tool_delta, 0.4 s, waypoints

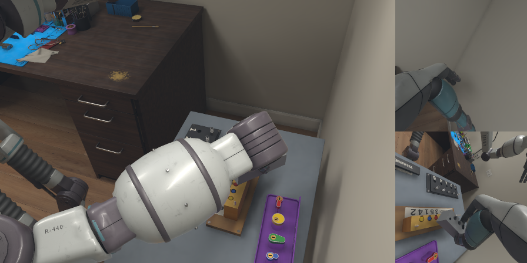R 108 666 559, 43 89 16, -41 3 91, 15, tips 22 34 153, 24 82 155, 9 56 79. L 46 346 1106, 67 57 -47, -49 -14 -86, 119, tips 21 13 152, 30 -130 154, 6 -130 154. Camera 1642, -4 71 71, 100 6 0

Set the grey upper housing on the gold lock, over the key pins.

R515496491485499468485t502523493i503477493m500499501 L500500499
